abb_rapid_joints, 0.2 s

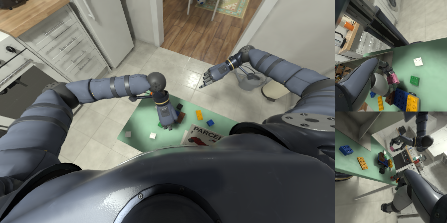R joints 40 66 -56 83 128 -76 -120, 449 -321 112, 18 32 -93, -40 89 23, 52, tips 15 1 124, 15 92 125, 6 44 74, -10 40 66, -21 39 60. L joints 65 14 -91 109 95 -80 -89, 276 -44 123, 12 -15 -98, 99 3 12, 25, tips 14 -28 124, 22 -68 125, 4 -67 125, -10 -43 56, -22 -41 51. Torso joints 708. Base. Head -13 67. Camera 107 -13 655, 38 -8 -92, -22 -98 0
T_ROB_R: MoveAbsJ [39.9,66.2,-56.4,82.7,128.2,-75.7,-120.2], vmax, fine, tool0;
T_ROB_R: g_MoveTo 51.6;
T_ROB_R: Set_thumb [15.2,1.4,124.2];
T_ROB_R: Set_index [15.0,92.4,125.2];
T_ROB_R: Set_middle [6.1,43.7,74.5];
T_ROB_R: Set_ring [-9.9,39.9,66.2];
T_ROB_R: Set_little [-21.3,39.3,59.9];
T_ROB_L: MoveAbsJ [65.2,13.9,-91.2,108.8,94.6,-80.3,-88.8], vmax, fine, tool0;
T_ROB_L: g_MoveTo 24.9;
T_ROB_L: Set_thumb [13.6,-27.6,123.8];
T_ROB_L: Set_index [22.0,-67.6,125.3];
T_ROB_L: Set_middle [4.1,-67.4,125.3];
T_ROB_L: Set_ring [-10.0,-43.2,56.0];
T_ROB_L: Set_little [-21.8,-41.5,50.6];
Set_torso [708.4];
Set_base [0.0,0.0,0.0];
Set_head [-12.5,67.3];

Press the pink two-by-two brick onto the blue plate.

T_ROB_R: MoveAbsJ [39.9,66.2,-56.4,82.7,128.3,-75.8,-120.2], vmax, fine, tool0;
T_ROB_R: g_MoveTo 51.8;
T_ROB_R: Set_thumb [15.2,1.0,124.3];
T_ROB_R: Set_index [14.9,91.9,125.3];
T_ROB_R: Set_middle [6.9,43.7,74.6];
T_ROB_R: Set_ring [-10.0,40.0,65.4];
T_ROB_R: Set_little [-21.1,38.8,59.7];
T_ROB_L: MoveAbsJ [67.6,8.0,-92.3,102.4,97.6,-85.3,-96.4], vmax, fine, tool0;
T_ROB_L: g_MoveTo 10.4;
T_ROB_L: Set_thumb [17.9,-68.6,103.8];
T_ROB_L: Set_index [20.4,-44.6,117.2];
T_ROB_L: Set_middle [5.2,-45.5,115.7];
T_ROB_L: Set_ring [-10.1,-43.4,55.9];
T_ROB_L: Set_little [-21.4,-41.5,50.6];
